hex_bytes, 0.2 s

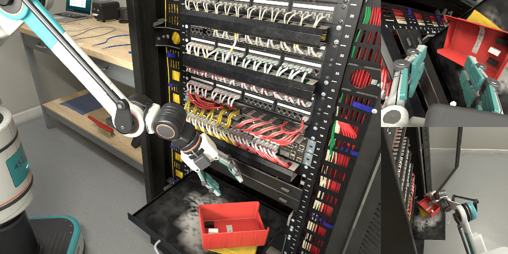R 99 574 677, 60 80 5, -80 60 -6, 65. Camera 810, 0 51 86, 100 0 0

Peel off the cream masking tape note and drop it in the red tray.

done
